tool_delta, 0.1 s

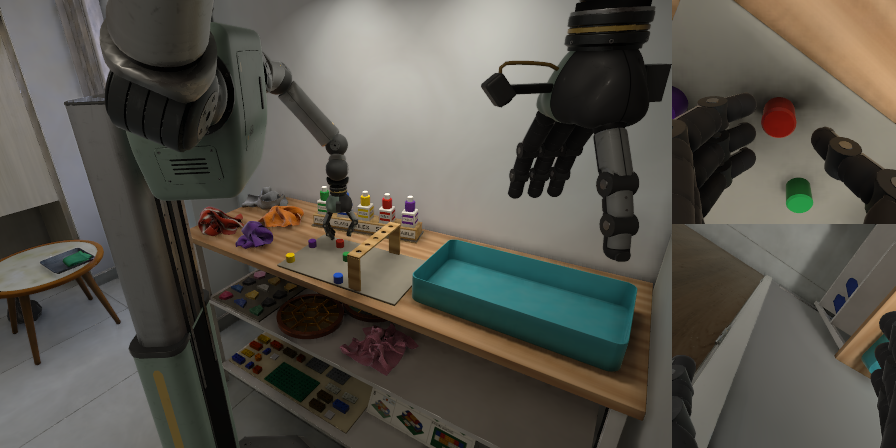R 227 159 370, 0 100 0, 0 0 100, 126, tips 0 -75 145, 23 74 147, 0 74 147, -23 74 147. L -12 608 1283, 1 100 0, 100 -1 -6, 40, tips 0 29 145, 23 -28 147, 0 -28 147, -23 -28 147. Base. Camera 670, -2 41 91, 100 5 0

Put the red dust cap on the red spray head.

R500500500500500500500 L499500502501500500501t500500500i500500500r500500500 B500500500
